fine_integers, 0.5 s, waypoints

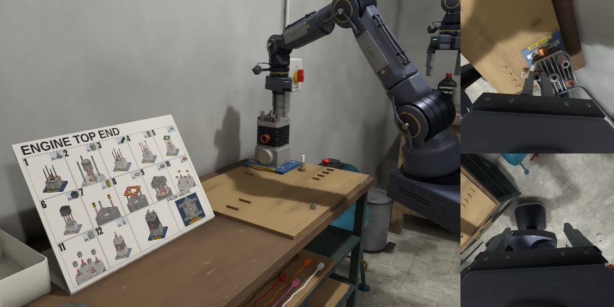R 340 -125 1210, 0 0 -100, 0 -100 0, 110. L 508 410 1074, 0 1 -100, 100 8 0, 13. Base. Camera -724 959 1298, 92 -28 -27, -29 -96 0
34034,-12477,120958,31410,-7,-36,11000,50812,41036,107354,-21252,-23053,-82,1314,0,0,0

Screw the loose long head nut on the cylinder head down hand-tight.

34048,-12489,120948,31413,-6,-24,11000,50841,41006,107354,-30649,-6771,3,12,4,-1,-3
